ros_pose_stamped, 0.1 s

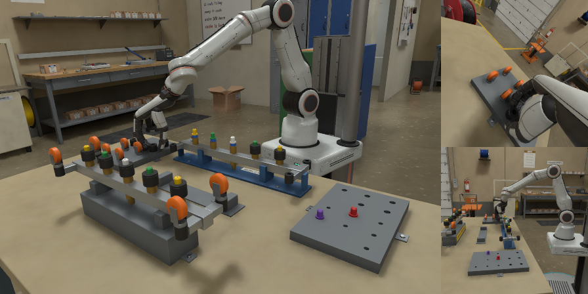R 645 -189 44, -1 0 -100, 55 -84 0, 36, tips 21 37 176, 34 96 178, 9 94 178, -14 57 94, -30 56 85. Base. Camera 1085 815 402, -56 -76 -33, -79 61 -5
pose: {position: {x: 0.6449, y: -0.1891, z: 0.0442}, orientation: {x: -0.958, y: -0.287, z: 0.003, w: 0.000}}
gripper: {position: 0.0361}
thumb: {thumb_x: 0.0215, thumb_y: 0.0374, thumb_z: 0.1763}
index: {index_x: 0.0335, index_y: 0.0960, index_z: 0.1776}
middle: {middle_x: 0.0092, middle_y: 0.0938, middle_z: 0.1777}
ring: {ring_x: -0.0138, ring_y: 0.0569, ring_z: 0.0940}
little: {little_x: -0.0301, little_y: 0.0558, little_z: 0.0850}
base: {forward: 0.0000, left: 0.0000, turn_left: 0.000}

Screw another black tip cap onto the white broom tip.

gripper: {position: 0.0300}
thumb: {thumb_x: 0.0215, thumb_y: 0.0404, thumb_z: 0.1763}
index: {index_x: 0.0335, index_y: 0.0930, index_z: 0.1776}
middle: {middle_x: 0.0092, middle_y: 0.0888, middle_z: 0.1777}
little: {little_x: -0.0299, little_y: 0.0553, little_z: 0.0847}
base: {forward: -0.0001, left: -0.0002, turn_left: 0.000}
